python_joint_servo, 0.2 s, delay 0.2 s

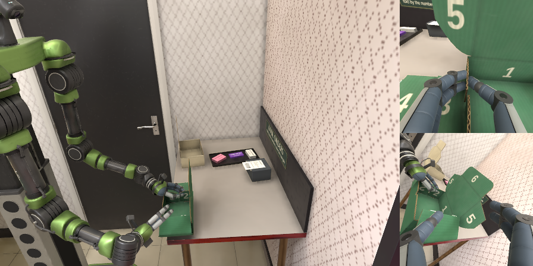R joints 27 0 91 58 -108 -52, 510 -183 1049, 56 83 -3, 54 -34 77, 85, tips 0 -52 145, 12 50 146, -12 50 147. L joints -10 -11 83 89 -31 5, 561 104 916, 93 0 -37, 0 -100 0, 0, tips 0 8 144, 12 -6 146, -12 -6 145. Torso joints 776. Base. Camera 693 -974 1797, -2 89 -45, 100 -2 -6
right.servo_j([0.464, 0.001, 1.581, 1.004, -1.886, -0.914])
right.gripper.move(0.085)
right.move_thumb(0.000, -0.052, 0.145)
right.move_index(0.012, 0.050, 0.146)
right.move_middle(-0.012, 0.050, 0.147)
left.servo_j([-0.166, -0.198, 1.444, 1.558, -0.544, 0.087])
left.gripper.move(0.000)
left.move_thumb(0.000, 0.008, 0.144)
left.move_index(0.012, -0.006, 0.146)
left.move_middle(-0.012, -0.006, 0.145)
torso.move(0.776)
base.move(0.000, 0.000, 0.000)

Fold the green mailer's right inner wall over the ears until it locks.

right.servo_j([0.503, -0.071, 1.591, 1.210, -1.848, -0.365])
right.move_thumb(0.000, -0.051, 0.145)
right.move_index(0.012, 0.051, 0.146)
left.servo_j([-0.167, -0.196, 1.438, 1.571, -0.543, 0.072])
left.move_thumb(0.000, -0.015, 0.130)
left.move_index(0.012, 0.015, 0.135)
left.move_middle(-0.012, 0.014, 0.135)
